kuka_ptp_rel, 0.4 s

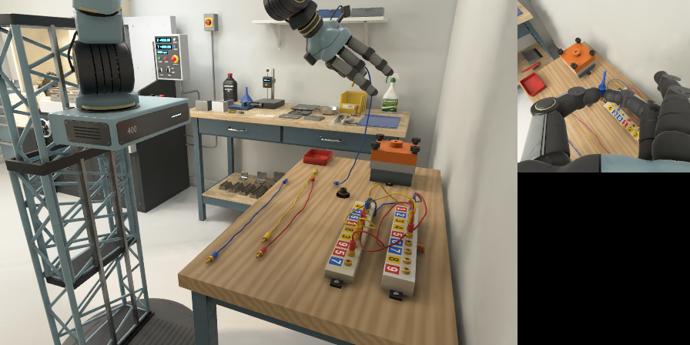R joints 41 21 61 127 129 4 -67, 690 234 1269, 58 49 -65, 64 -77 -1, 5, tips 0 -18 159, 30 94 176, 0 10 161, -30 94 177. Torso joints 650. Base. Camera 775 -762 1350, -32 88 -35, 94 34 0

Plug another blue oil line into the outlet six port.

PTP_REL {A1 3.12, A2 9.00, A3 -4.55, A4 -2.71, A5 -2.22, A6 4.74, A7 -9.10}
GRIP(0.0)
SET_thumb({thumb_x 0.0, thumb_y 3.0, thumb_z -2.0})
SET_middle({middle_x 0.0, middle_y -2.5, middle_z -2.5})
